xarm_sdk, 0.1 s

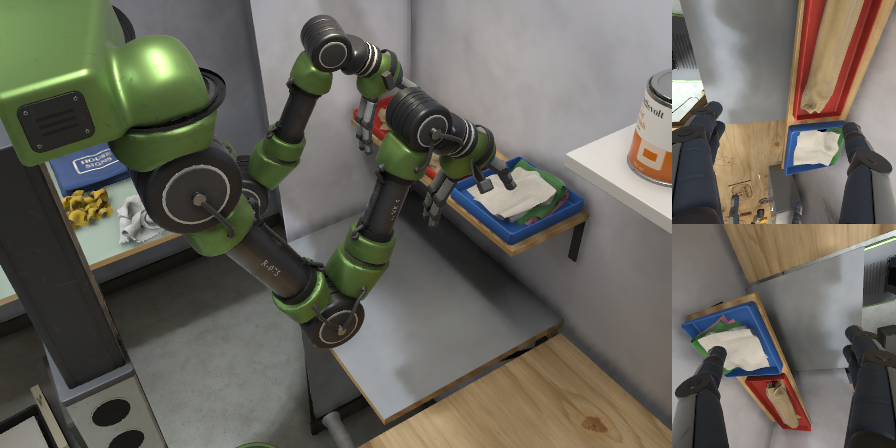R 541 -231 1314, 22 11 -97, -95 23 -19, 126, tips 0 -75 146, 12 74 147, -12 74 147. L 553 8 1337, 26 -9 -96, 96 -2 27, 126, tips 0 75 145, 12 -74 147, -12 -74 147. Base. Camera -50 -884 1997, 35 68 -64, 86 -50 -7
right.set_servo_cartesian([540.6, -231.4, 1313.7, -168.6, 9.0, -101.6])
right.set_gripper_position(850)
right.move_thumb(0.0, -74.7, 145.6)
right.move_index(11.5, 73.8, 146.6)
right.move_middle(-11.5, 74.1, 146.6)
left.set_servo_cartesian([552.8, 8.0, 1337.3, 164.5, 4.7, 87.5])
left.set_gripper_position(850)
left.move_thumb(0.0, 75.4, 145.5)
left.move_index(11.5, -74.1, 146.6)
left.move_middle(-11.5, -73.9, 146.5)
base.move(0.0, 0.0, 0.0)

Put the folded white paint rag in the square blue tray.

right.set_servo_cartesian([507.6, -225.9, 1296.9, -169.3, 8.3, -102.7])
right.move_thumb(0.0, -74.9, 145.5)
right.move_index(11.5, 73.0, 146.7)
right.move_middle(-11.5, 74.1, 147.1)
left.set_servo_cartesian([518.2, 36.1, 1329.6, 164.9, 3.6, 88.5])
left.move_thumb(0.0, 75.3, 145.1)
left.move_index(11.5, -74.0, 146.3)
left.move_middle(-11.5, -73.2, 146.6)
base.move(0.1, -0.1, 0.0)
